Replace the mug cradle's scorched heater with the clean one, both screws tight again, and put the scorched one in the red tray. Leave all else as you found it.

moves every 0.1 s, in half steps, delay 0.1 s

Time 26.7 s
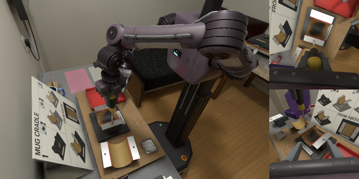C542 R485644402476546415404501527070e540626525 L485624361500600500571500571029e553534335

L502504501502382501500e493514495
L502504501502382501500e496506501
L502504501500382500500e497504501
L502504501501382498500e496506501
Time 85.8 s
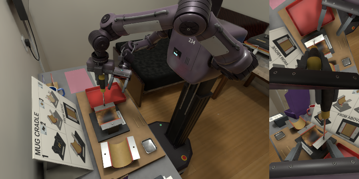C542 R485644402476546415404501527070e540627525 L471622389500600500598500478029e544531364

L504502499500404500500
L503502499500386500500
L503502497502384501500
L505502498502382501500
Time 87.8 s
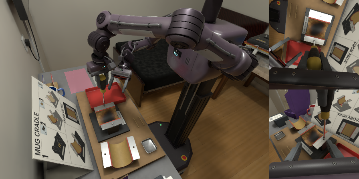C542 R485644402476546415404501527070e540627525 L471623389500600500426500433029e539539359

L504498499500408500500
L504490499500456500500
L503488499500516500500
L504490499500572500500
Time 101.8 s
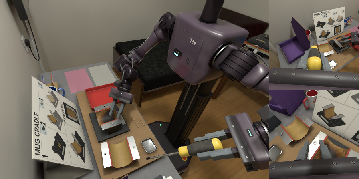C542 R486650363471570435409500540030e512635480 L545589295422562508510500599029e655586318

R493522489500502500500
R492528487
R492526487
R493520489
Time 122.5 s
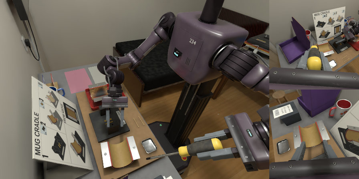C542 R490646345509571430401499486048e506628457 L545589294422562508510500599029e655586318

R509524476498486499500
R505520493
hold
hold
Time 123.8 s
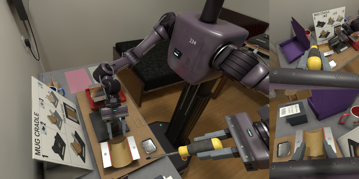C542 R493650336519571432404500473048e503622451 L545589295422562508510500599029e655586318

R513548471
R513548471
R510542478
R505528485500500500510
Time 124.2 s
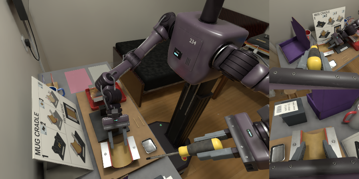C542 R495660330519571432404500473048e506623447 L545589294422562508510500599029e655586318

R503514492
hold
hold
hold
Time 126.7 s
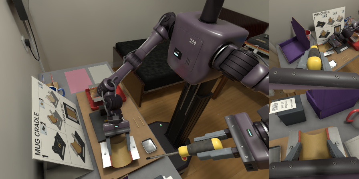C542 R496665327519571432404500472072e507623445 L545589295422562508510500599029e655586318

R502440501e494486487
R502426505e492482487
R503414510498504499500e488482491
R499416521500514500500e490492503
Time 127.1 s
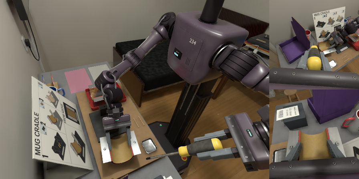C542 R496651327519571432404499473072e505621444 L545589295422562508510500599029e655585318

R497446548500534500500
R497476573498554499500
R498492589498564499500
R498494593498568499500e536550566
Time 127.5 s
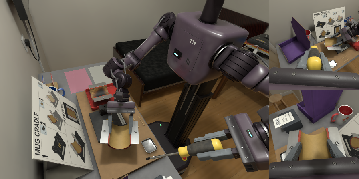C542 R495642339497571430400499504072e506626453 L545589295422562508510500599029e655586318

R499498596500568500500e542544556
R499500596500568500500e544538542
R499500597500570500500e555540531
R498500599500570500500e561538524
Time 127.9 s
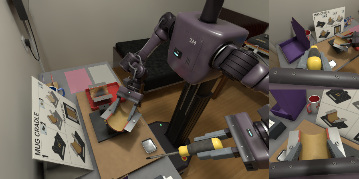C542 R494642360462571441416499554072e515636466 L545589295422562508510500599029e655585318

R501500598498566499500e551528523
R503506592500560500500e532516524
R501530566500544500500e495498532
R501556539500526500500e462480535
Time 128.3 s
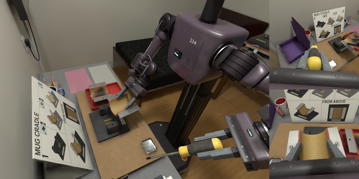C542 R494643380439570464449500586072e526643472 L545589295422562508510500599029e655585318

R498560518e447472528
R500550506e451470518
R502530505e472482507
Re494496500
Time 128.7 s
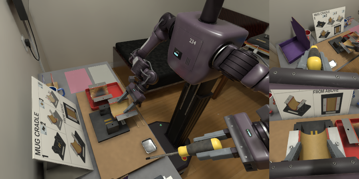C542 R494655383436570469456499590072e515637479 L545589295422562508510500599029e655585318

hold
hold
hold
hold
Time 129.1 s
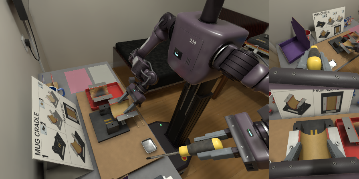C542 R494655383436570469456499590072e514636479 L545589295422562508510500599029e655586318

hold
hold
hold
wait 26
R477498492500502500500
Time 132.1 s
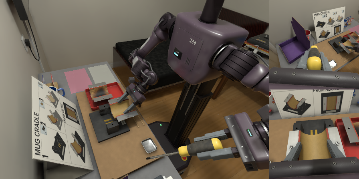C542 R494656383436570469456499590072e514636479 L545589295422562508510500599029e655586318

R454498479
R442498472
R440500472
R447504476
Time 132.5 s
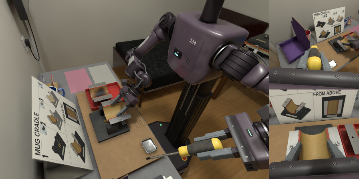C542 R484656378436571470457499590072e509633476 L545589294422562508510500599029e655585318

R457508482
R477504494
R496498501
hold
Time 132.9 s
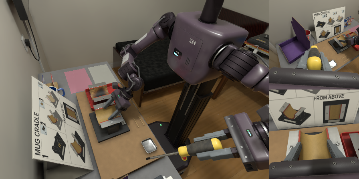C542 R476658374436571470457499590072e501625473 L545589295422562508510500599029e655586318

hold
R501496503
hold
hold
hold
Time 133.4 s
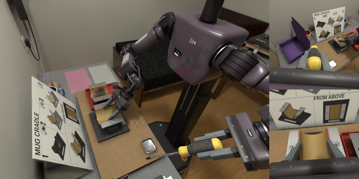C542 R476658374436571470457499590072e501625473 L545589295422562508510500599029e655586318

hold
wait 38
R503498503502502501500
R503500503503502503500
R503500503503500503500
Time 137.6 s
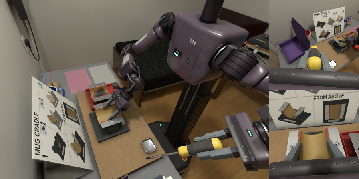C542 R476658374436571471457498590072e501626473 L545589295422562508510500599029e655586318

R501500504504500501500
R502502505
R501502503
R501500503
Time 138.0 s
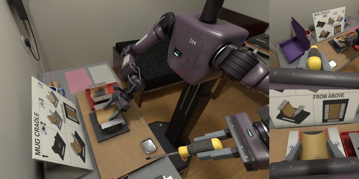C542 R476659374435571473457496590072e502626472 L545589295422562508510500599029e655586318

R501500503
R501500503
hold
R501498503
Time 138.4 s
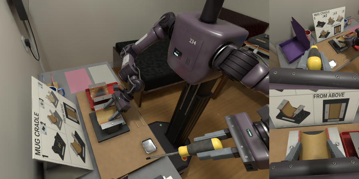C542 R476660374435571473457496590072e501625472 L545589295422562508510500599029e655586318

R502500501
hold
R501500503
R501502504496500499500
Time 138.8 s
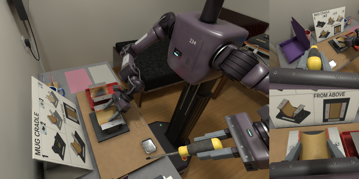C542 R476660374435571472457496590072e500625472 L545589295422562508510500599029e655586318

R501502504492500497500
R501500504
R501502504
R503502503
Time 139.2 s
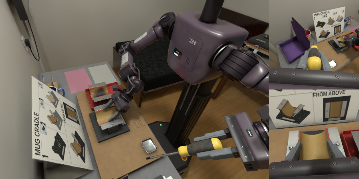C542 R476661374436571470457499590072e498622474 L545589295422562508510500599029e655586318

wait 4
R504500501
hold
hold
hold
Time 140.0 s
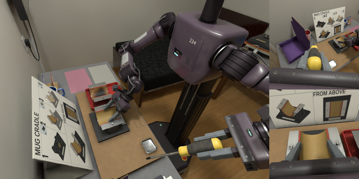C542 R476661374436571470457499590072e498622474 L545589295422562508510500599029e655586318

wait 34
R503500503
hold
hold
hold
hold
hold
hold
hold
hold
hold
hold
hold
hold
hold
hold
hold
hold
R501500503500500500490
R501500503500500500490
R501500503500500500490
hold
R501500503500500500490
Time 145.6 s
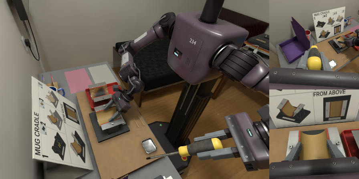C542 R476661374436570470457499590063e498622474 L545589295422562508510500599029e655586318

R501500503500500500490
R501498503500500500495
hold
R503490503
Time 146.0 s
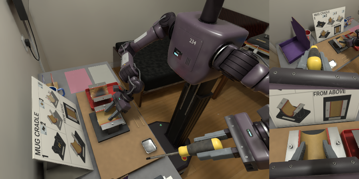C542 R476662374436571470457499590048e498622474 L545589295422562508510500599029e655586318

R511468506
R518446509
R522430516499494502500
R521428525496488505522 L501498504502498501500
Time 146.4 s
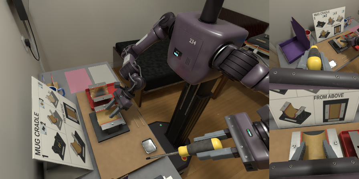C542 R478655375436571470457500590048e505629472 L545589295422562508510500599029e655586318

R512454532494480506500 L493500514505494498500
R507480532493474508500 L485500522510490495500e498484495
R504492536493470508500 L482500525513488494500e498478495
R503496537492470505500e404340623 L482502525513486494500e496480494
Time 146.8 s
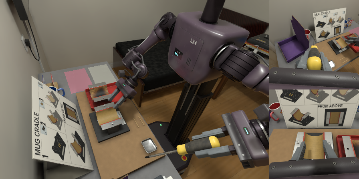C542 R482645380438566458444501583049e506630481 L544589297422563508506495600029e655584317

R505500538492468505500 L478504530518482492500e489480490
R508498537492468505500e495398609 L478506537525476490500
R508496537490468505500e524428598 L474504542525474490500
R505494540489466507500 L467506545526472488500
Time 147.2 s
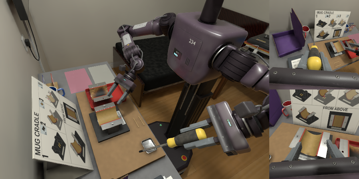C542 R483645388447561441426502567070e494601507 L538591303426567506491481598029e653580315

R508496550486456510500 L449512564536460483500
R509494557485450512500 L435514585544448478500
R507496551486458510500 L430516594545440476500
R506496536489470507500 L429516591542438477500e358438457
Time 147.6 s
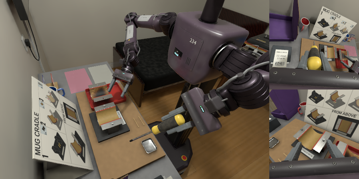C542 R485644398466552422409501541070e505589527 L527593316434575504459459582029e639573306

R504498518494484504500 L429516591540436478500e354424475
L431514590540434478500e356410499
L435518591538432478500e360402523
L435520591534430476500e365394549
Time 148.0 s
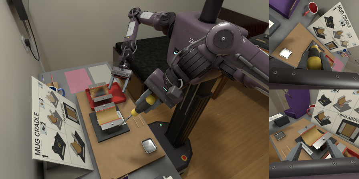C542 R485643402476547415404500527070e510585533 L511598336447585500421451537029e608556299

L435522591530430475500e372394572
L435522591529428474500e377408592
L434524589527426474500e379432605
L434528587523426472500e381464610
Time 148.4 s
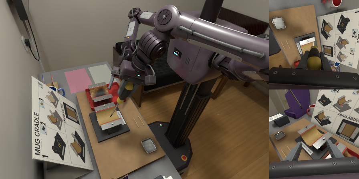C542 R485643402476547415404500528070e510585533 L495603356466594498408467478029e579534315

L434530587519424471500e383486621
L439532586515424471500e395502632
L444530584509424476500e407520632
L451526576507428481500e425530624
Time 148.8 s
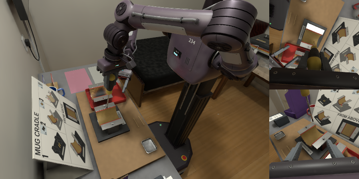C542 R485643402476547415404500528070e510585533 L480610375490600499433493426029e553529342

L465524560503442491500e450532590
L481520542501462498500
L495510519501482503500
L501502503501494503500
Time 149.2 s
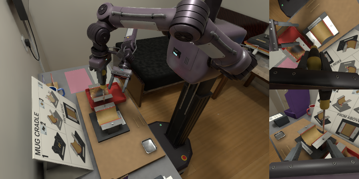C542 R485643403476546415404500528070e510585533 L471616389500600499470499405029e542535361

L503498497
hold
hold
hold
